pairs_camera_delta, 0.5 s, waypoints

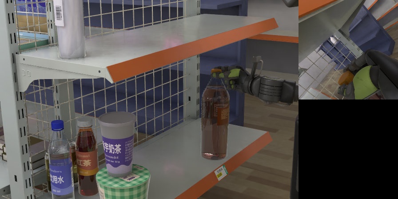R 220 -86 1594, -95 -6 32, 32 -28 90, 24, tips 16 28 113, 25 70 114, 6 67 113, -12 48 55, -26 46 50. Camera 1233, -2 -96 -29

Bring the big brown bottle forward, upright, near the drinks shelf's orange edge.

position x=+0 y=+1 z=-2 rotation rx=-0.2 ry=-0.1 rz=-0.1 grip=+8 thumb thumb_x=+0 thumb_y=-3 thumb_z=+0 index index_x=+0 index_y=+4 index_z=+0 middle middle_x=+0 middle_y=+4 middle_z=+0 ring ring_x=+0 ring_y=+0 ring_z=+0 little little_x=+0 little_y=+0 little_z=+0
